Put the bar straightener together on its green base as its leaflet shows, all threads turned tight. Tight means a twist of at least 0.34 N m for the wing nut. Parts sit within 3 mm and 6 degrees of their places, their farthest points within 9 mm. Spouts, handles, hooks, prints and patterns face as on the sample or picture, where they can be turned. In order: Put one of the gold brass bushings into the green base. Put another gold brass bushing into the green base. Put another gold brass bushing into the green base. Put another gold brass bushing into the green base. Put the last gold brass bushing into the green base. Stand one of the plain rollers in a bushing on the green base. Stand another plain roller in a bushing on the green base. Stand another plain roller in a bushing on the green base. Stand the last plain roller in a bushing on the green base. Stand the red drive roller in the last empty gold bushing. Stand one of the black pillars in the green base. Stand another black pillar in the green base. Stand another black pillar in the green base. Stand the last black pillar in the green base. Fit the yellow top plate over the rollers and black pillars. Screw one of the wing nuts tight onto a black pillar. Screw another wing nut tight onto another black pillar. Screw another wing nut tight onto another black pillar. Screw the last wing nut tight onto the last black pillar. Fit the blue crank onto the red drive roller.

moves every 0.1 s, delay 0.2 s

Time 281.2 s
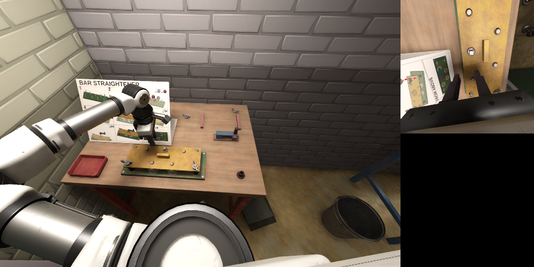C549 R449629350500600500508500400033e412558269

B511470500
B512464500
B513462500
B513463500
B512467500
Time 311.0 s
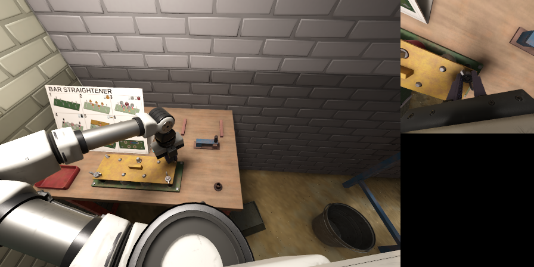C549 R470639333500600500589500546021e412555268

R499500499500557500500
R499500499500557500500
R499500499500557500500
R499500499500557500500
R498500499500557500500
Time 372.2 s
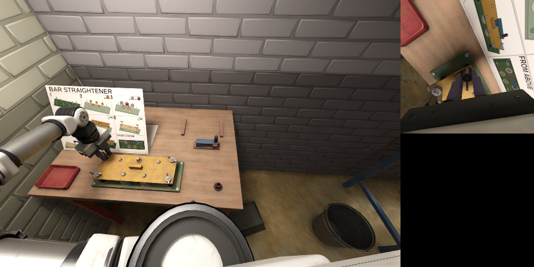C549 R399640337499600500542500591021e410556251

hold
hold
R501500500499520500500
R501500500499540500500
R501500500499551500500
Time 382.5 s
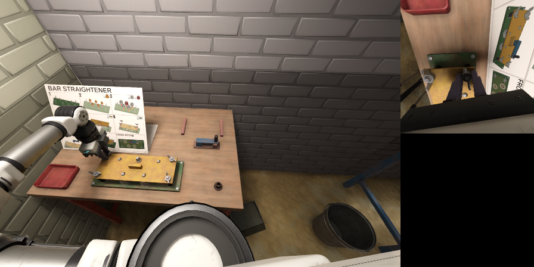C549 R399639337499600500498500600022e408564249

R500500500499558500500
R500500501499554500500
R500499501499535500500
hold
hold
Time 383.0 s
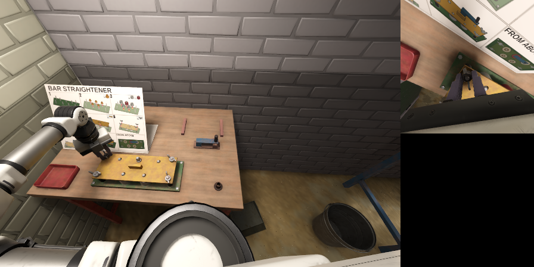C549 R399639337500600500581500559022e408567248

hold
R500499501499523500500
R500499501499545500500
R500499501500556500500
R500499501500557500500
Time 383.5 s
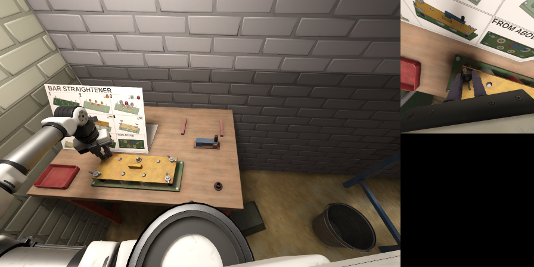C549 R399639337500600499593500537022e408567249

R501499501500557500500
R501499501500554500500
R501499501500535500500
hold
R501499501500503500500
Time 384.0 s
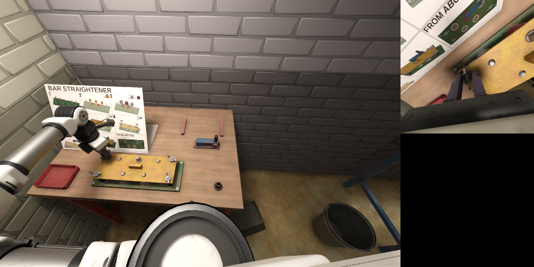C549 R399639337499600499584500446022e408568248

hold
hold
R501499501500522500500
R501499501500544500500
R501499501499556499500
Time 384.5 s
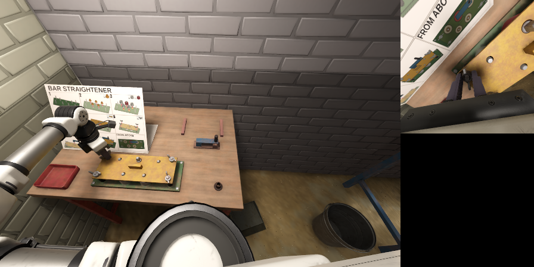C549 R399639337499600499579500439022e408569248

R501499501499557499500
R500499500500558500500
R500499500500555500500
R500499501500538500500
hold
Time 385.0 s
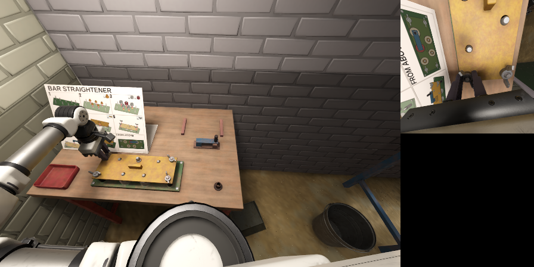C549 R399639337500600500497499400023e407570248

hold
hold
R500499500500503500518
hold
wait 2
R500500500
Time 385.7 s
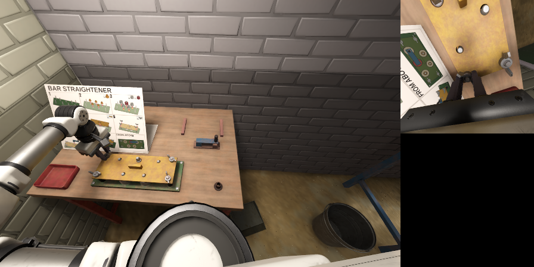C549 R399639337500600499476499403025e407570248

hold
R500496500e500501499
R500489500e500499499
R502480500
R505472501
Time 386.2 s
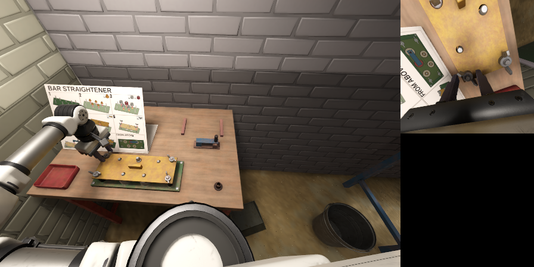C549 R399638337500600499474499404040e407570248

R517470505500500500511
R534475509500499500500
R548483513500498500500
R554490514500497500500
R557494515500497500500
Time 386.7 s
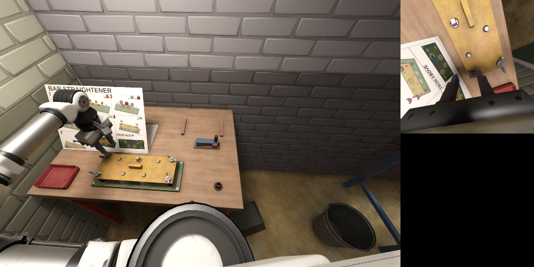C549 R409625340500600499475499403040e408564249

R558496515500496500500
R558497515500496499500
R558498515500497499500
R558500515500497500500
R558500516500497500500
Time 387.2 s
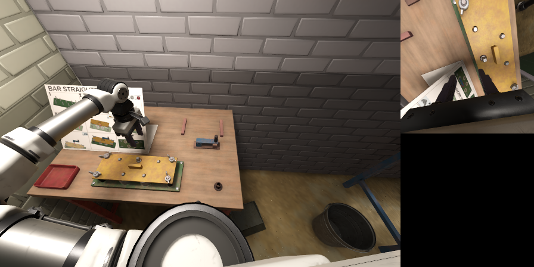C549 R441622348499600499481499402051e410560264

R558502516500497499500
R558503515501497499500
R558506514501496500500
R557508515500496500500
R556512515500497500500
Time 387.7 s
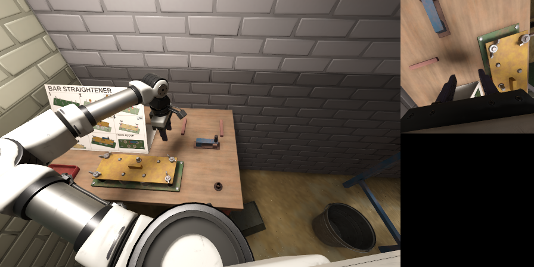C549 R467623355499600500486500401051e415558280

R554517515500497499500
R549524513500497499500
R541532511501497500500
R529534507
R515527504
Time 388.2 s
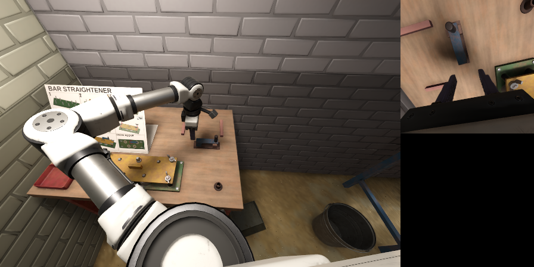C549 R496634363499600499493499400051e429562305

R505517501500500499500
hold
hold
hold
hold
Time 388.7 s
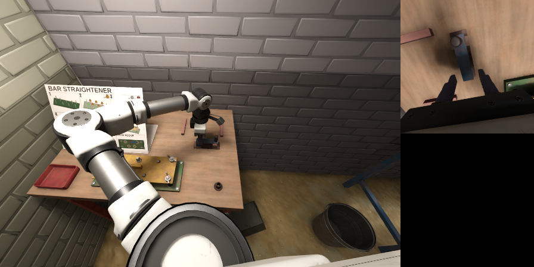C549 R500642364500600500493500400051e431567309

hold
R499500500
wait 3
R501504500
R502509501
R502516501
R501519500
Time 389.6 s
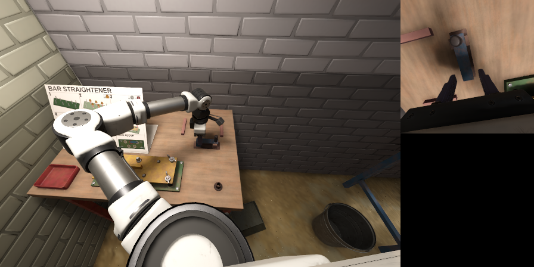C549 R500644364500600500493500400051e432567309

R500517500
R500512500
R500506500
hold
hold
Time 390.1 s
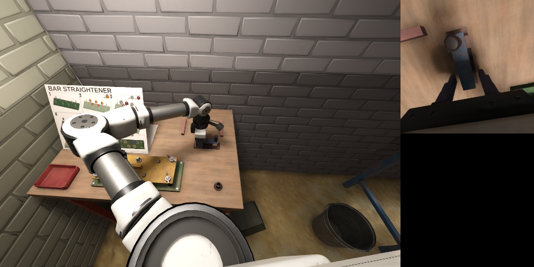C549 R501651364500600499493499400051e432571310

R500500500500501500460
R500500500500501500460
R500500500500500500460
hold
R500500500500500500460
R500500500500500500466
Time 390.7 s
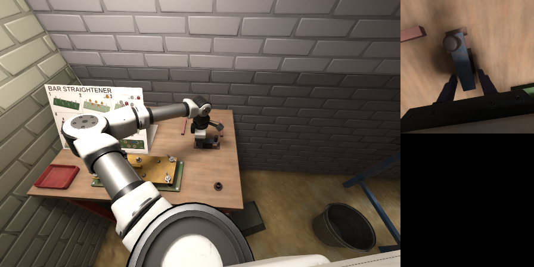C549 R501651364500600500493500400041e432571310

hold
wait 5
R500494500
R499485500
R499469500
R496456498
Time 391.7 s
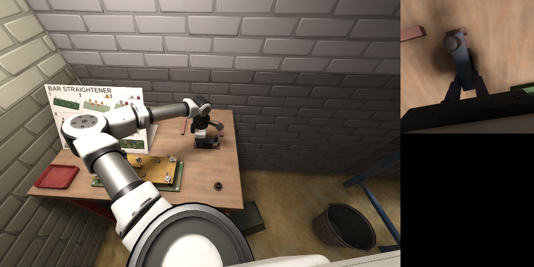C549 R501650364499600499493499400027e432571310

R488451494
R478453489
R468460484e479485468
R461469481e476489461
R455479478
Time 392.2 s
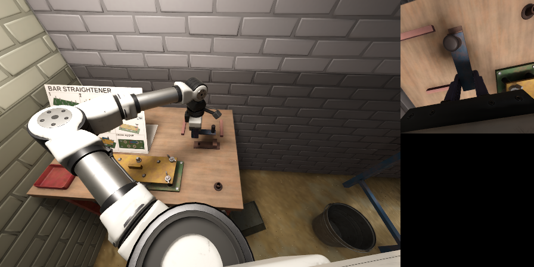C549 R492627360500600500493500400027e426559300

R452486476
R451492476
R450496476499500500500
R450499476
R450500476
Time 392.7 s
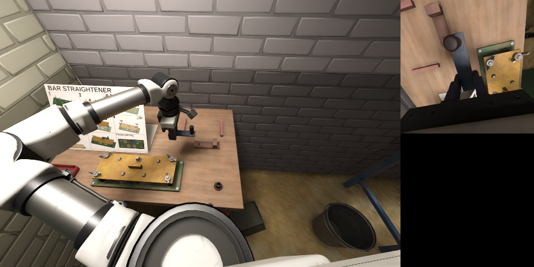C549 R471620349500600500493500400027e416556281

R451503475
R452505476
R455511478
R461515481
R475516487
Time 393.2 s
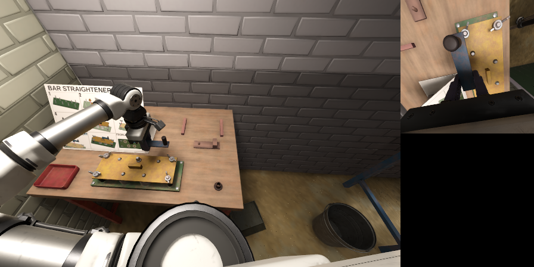C549 R445622337500600499493499400027e410558257

R487513494
R496507498
hold
R501499500
hold
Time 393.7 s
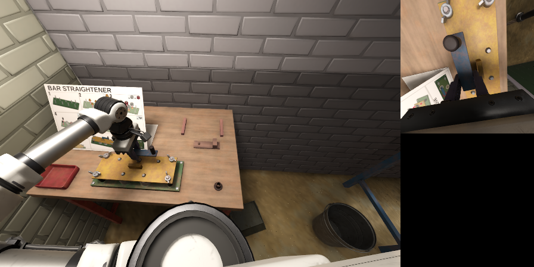C549 R436629332499600499493499400027e408562247

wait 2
R501502500
R502506500
R502508500
R501507500
R500508500
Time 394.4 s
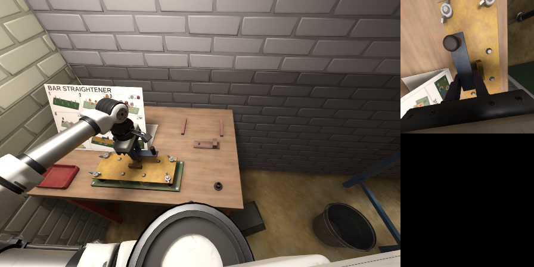C549 R436630332499600499493499400027e408563248

R500510500
R500509500
R500507500
R500503500500500502500
R500500500500500505500
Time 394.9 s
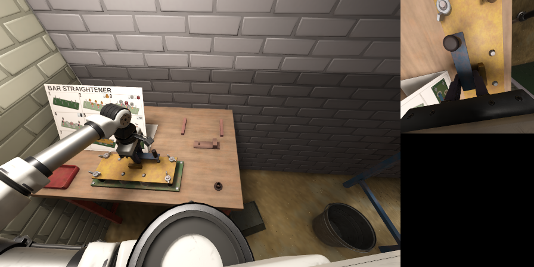C549 R437635332499600499493499400027e408565248

R500500500500500507500
R500500499500500507500
hold
hold
R500501500
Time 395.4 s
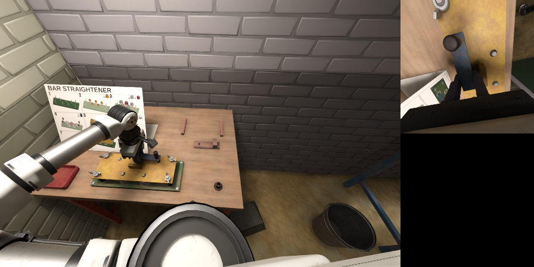C549 R436636333491600499493499400027e408563251

R500501500500500500500
hold
R500502500500500500510
R500502500500500500508
hold
hold
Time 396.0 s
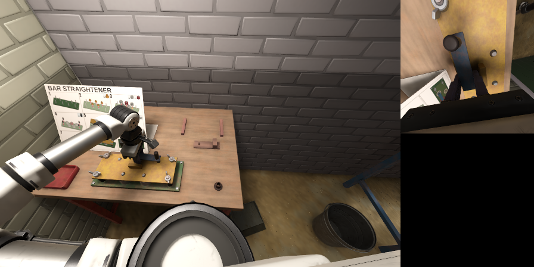C549 R437636333489599499493499400027e408563251

hold
hold
R500498500
R500493500
R500484500500500500535
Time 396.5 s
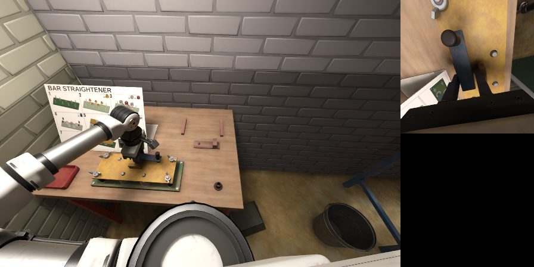C549 R437637333489599499493499400035e408563251

R502470499
R504457498
R509451496
R512453494
R513466494
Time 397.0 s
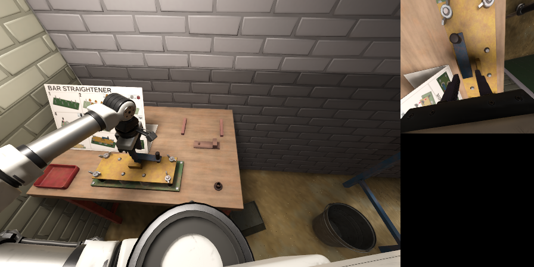C549 R438623332489599500493499400044e409557250

R510480495
R506492497
R502497499
hold
hold
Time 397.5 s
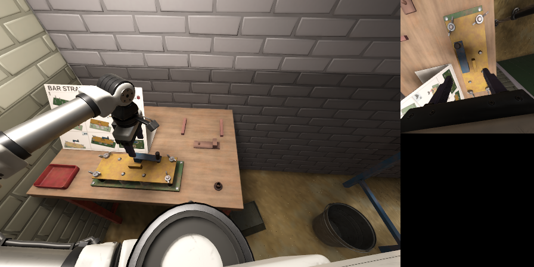C549 R443610329489599500493499400070e411549248

R496506502500500500460
R492512503500500499460
R487523506500500496460
R483532507500500494500
R485534507500500494460
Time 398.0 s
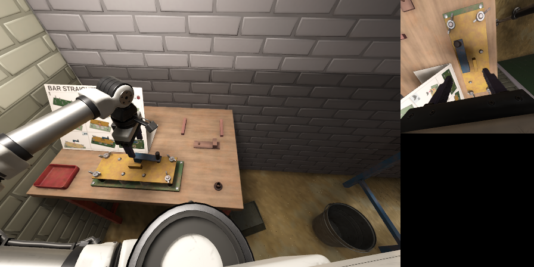C549 R441613330490600499493499400063e411550248

R490529504500500495460
R495521502501500496470
R498515501
R499510501
R499507501
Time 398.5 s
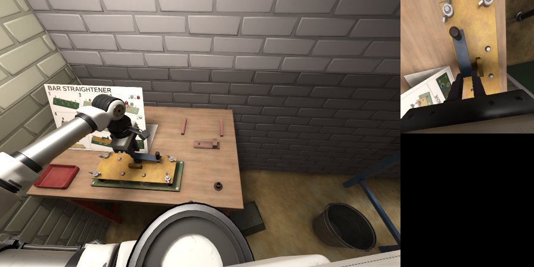C549 R435627333500600500493500400013e408561247

R497505500
R497504500
R497505500
R499506500
R500506500
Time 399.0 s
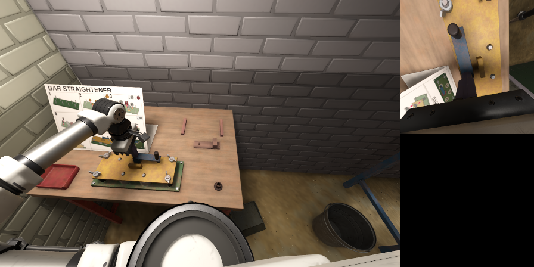C549 R434630333499600500493500400000e408563247

R501507500
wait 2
R502508500
R502509500
R502511500
R502513500499500499500
R502514500
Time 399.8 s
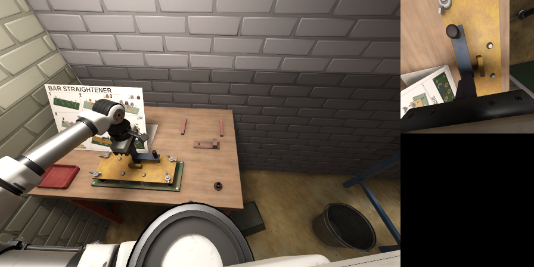C549 R433631334499600500493500400000e408564248

R502516500
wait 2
R502513500
R502510500
R502507500
R502505500
R503505500
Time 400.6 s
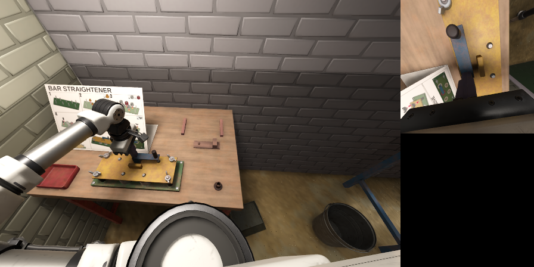C549 R433631333499600500493500400000e408564248

hold
R504505500
R504505499
hold
hold
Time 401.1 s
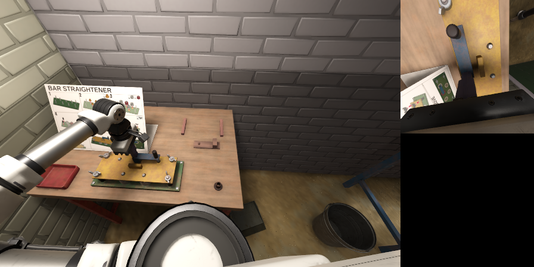C549 R433631333499600500493500400000e408563248

hold
R501505500
R499504500
R499502500
R500501500
hold
R500500500
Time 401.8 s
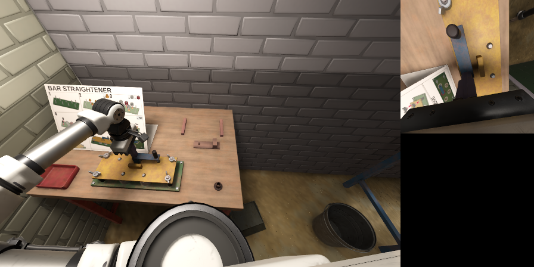C549 R433631333499600499493499400000e408563247

hold
R500500500
R500500500
R500499500
hold
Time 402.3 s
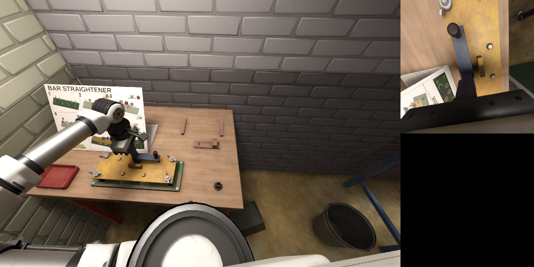C549 R433630333500600499493499400000e408563247

R500498500500500500537
R501496500
R503494500
R506492499
R509491499
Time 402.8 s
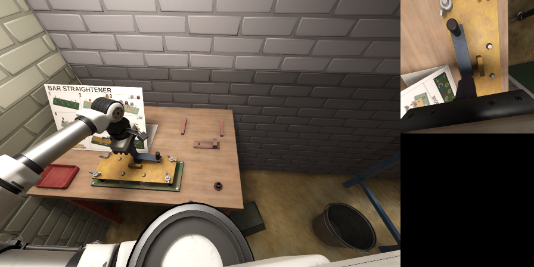C549 R433629333500600499493499400000e408563247

R507494499
hold
hold
R500500501
hold
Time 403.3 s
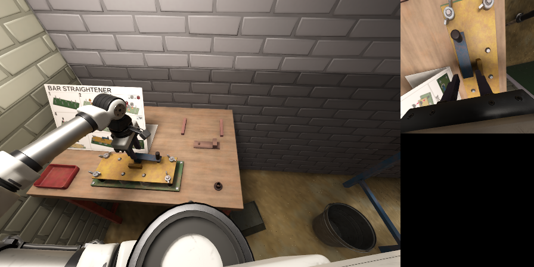C549 R436626333500600499493499400037e409561248

hold
hold
R501504499500500502497
R502510499501500504500
R502517499501500507500
R500521499501500510500e499504507
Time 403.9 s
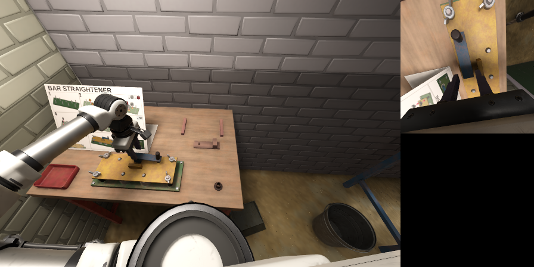C549 R437627333498600499493499400037e409561248

R499519500501501509500e500502509
R500514500501501506500e500502506
R500507500500500503500
hold
hold
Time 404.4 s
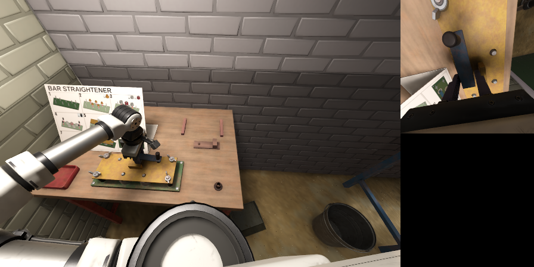C549 R437636333485599501492500400034e408562251

R500500500500500500466
hold
hold
hold
hold
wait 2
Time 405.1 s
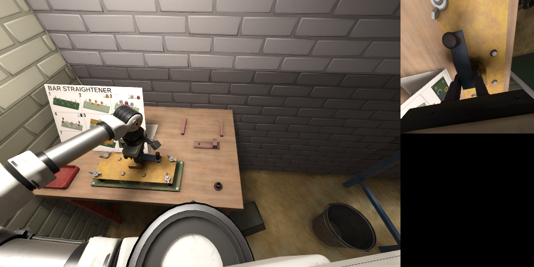C549 R437636333485599501493500400027e408562252

hold
R499500500500500495500
R498500500499500489500
R498500500499500485500
R500499500499500484500
R500499500499500486500
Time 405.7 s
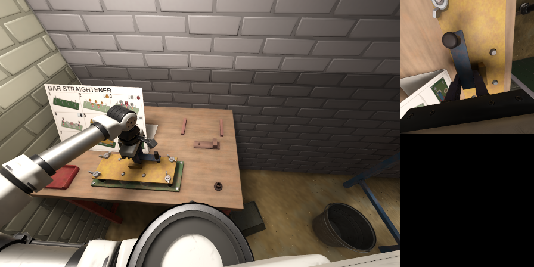C549 R436636333494600500493499400027e408564250

R500499500499500489500
R501499500499500493500
R502500500
hold
hold
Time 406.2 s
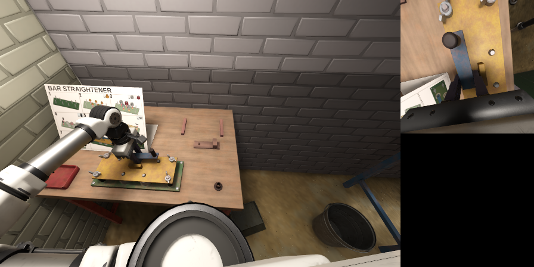C549 R436636333512599498493499400027e408570246

R501500500500500499500
R500500500500500501500
R501500500501500504500
R501501500501500506500
R501501500501500507500
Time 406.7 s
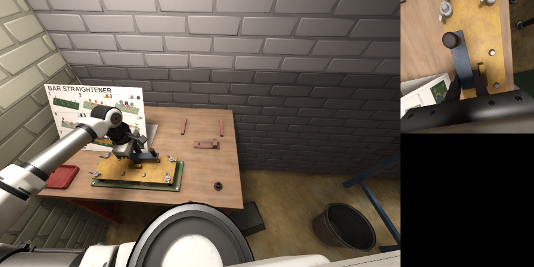C549 R436636333510599498493499400027e407569246

R501501500500500507500
R500501500500500505500
R500501500
hold
hold
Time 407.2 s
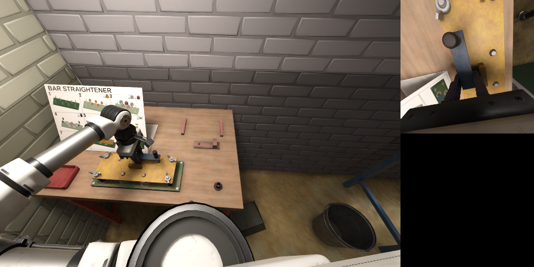C549 R436636333499600500493500400027e408566248

R500501499500500500510
R500501499500500500508
hold
hold
hold
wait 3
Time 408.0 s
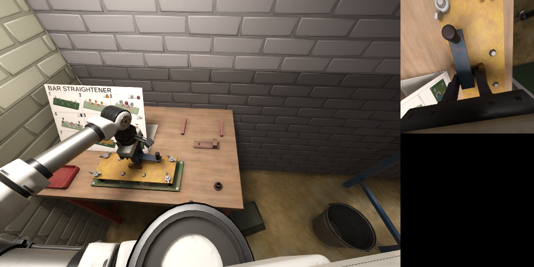C549 R436636332499600500493500400035e408566248

R500500500500500500465
hold
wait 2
R500500500499500497500
R499500501499500492500
R499500501499500487500
